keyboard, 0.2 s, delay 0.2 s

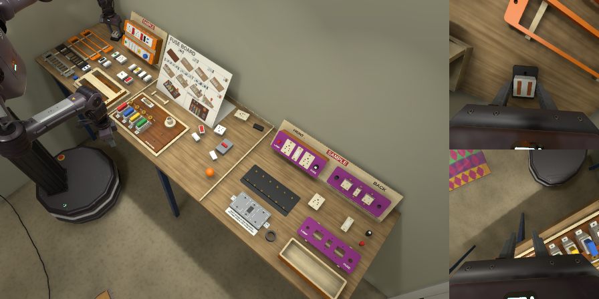R -493 1139 764, 0 100 0, -33 0 95, 32. L -669 1240 1636, 0 100 0, -95 0 31, 51. Base. Camera 1270, 0 85 53, 100 0 0

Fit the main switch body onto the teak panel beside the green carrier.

L> a1 f1 s1 x40
